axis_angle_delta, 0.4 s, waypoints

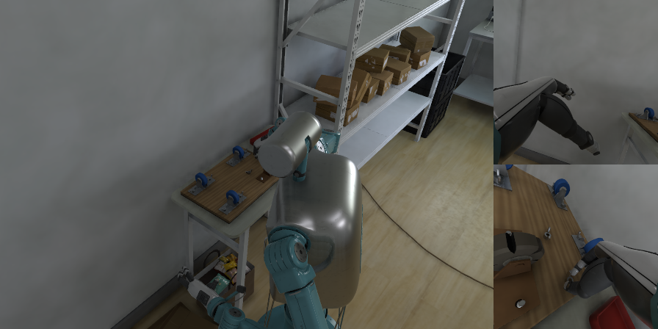R 333 -646 43, 0 0 -100, 98 18 0, 8, tips 15 30 124, 16 62 125, 7 44 65. L 362 183 162, 33 -82 -47, -91 -13 -40, 96, tips 15 12 123, 21 -106 124, 4 -106 125. Base. Camera 12 957 1316, 19 -76 -63, -97 -24 0

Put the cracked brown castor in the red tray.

right position: 0.0 0.0 4.0; rotation: -0.28 -0.27 0.92 0.6; gripper: 2.1; thumb: 0.0 -0.9 0.0; index: -0.1 1.2 0.0; middle: -0.1 0.1 0.6
left position: 0.0 0.0 0.0
base: 0.0 0.1 0.0
